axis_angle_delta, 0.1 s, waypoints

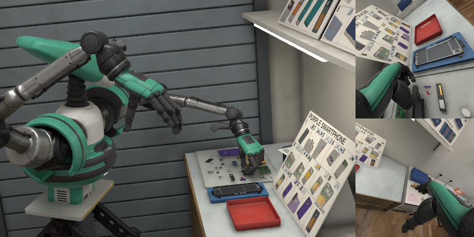R 414 -413 1301, 0 0 -100, 100 0 0, 96, tips 15 -12 123, 21 106 124, 4 106 125, -13 107 122, -28 104 102. L 505 366 883, -1 1 -100, -67 74 1, 2, tips 18 -34 106, 19 -59 108, 6 -43 74, -10 -40 66, -21 -39 60. Base. Camera 797 -1554 1650, -26 93 -27, 96 25 -9

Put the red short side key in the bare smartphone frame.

right position: -0.1 0.0 0.0; rotation: -0.33 -0.94 0.11 0.2
left position: -0.3 0.1 0.0; rotation: 0.02 0.03 1.00 5.5; gripper: 0.1; thumb: 0.0 0.0 0.0; index: 0.0 0.0 0.0; middle: 0.0 0.0 0.0; ring: 0.0 0.0 -0.1; little: 0.0 0.0 0.0
